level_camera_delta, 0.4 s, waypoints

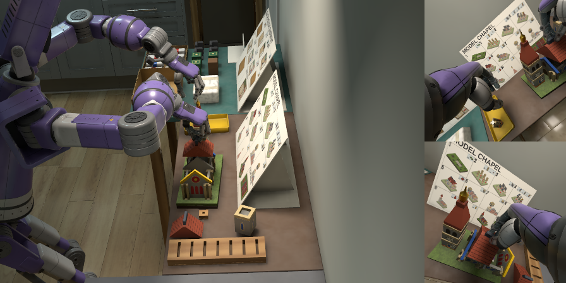R -110 979 1451, 2 100 6, 99 -1 -13, 2, tips 15 35 124, 24 52 125, 6 53 124, -10 34 66. L -143 955 1682, 0 100 0, -98 0 19, 28, tips 15 -25 124, 23 -68 126, 6 -69 125, -9 -40 66. Base. Camera 1166, -4 57 82, 100 7 0

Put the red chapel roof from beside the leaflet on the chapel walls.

R500504504493500500498t503526489i496487494m499488494r500500500 L500500500500500500499t500500500m501501500r500500500
